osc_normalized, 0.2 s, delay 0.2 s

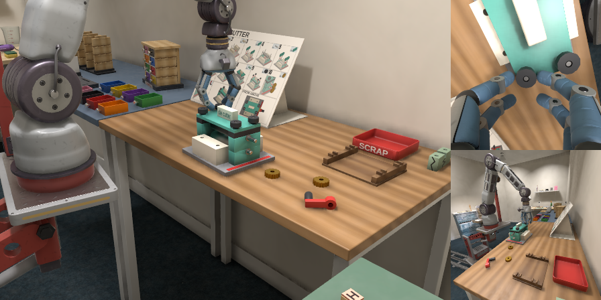R 743 75 944, 1 0 -100, -98 22 -1, 29, tips 19 -22 147, 18 23 146, -18 23 147, -18 -23 146. Base. Camera 182 -938 1279, 46 80 -38, 87 -50 0

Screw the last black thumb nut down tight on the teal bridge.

[0.015, -0.005, 0.001, -0.002, -0.005, -0.285, 0.64, -0.006, -0.011, 0.001, 0.000, 0.018, 0.001, 0.000, -0.022, 0.000, 0.000, 0.017, 0.000, 0.000, 0.000, 0.000]
